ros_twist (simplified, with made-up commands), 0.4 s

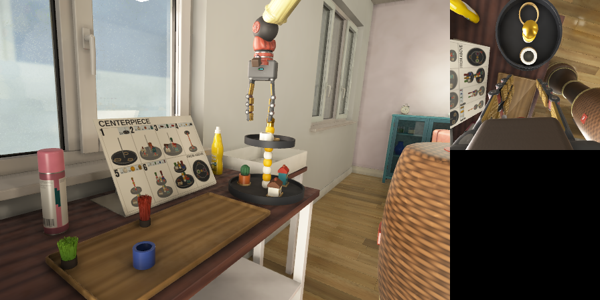R 605 -247 306, 0 0 -100, -98 -21 0, 55. Base. Camera 198 611 361, 53 -83 -19, -84 -54 4

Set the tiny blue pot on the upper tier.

twist: {linear: {x: 0.004, y: 0.208, z: -0.060}, angular: {x: 0.00, y: -0.01, z: 0.72}}
gripper: {position: 0.055}
cmd_vel: {linear: {x: 0.000, y: 0.000}, angular: {z: 0.000}}
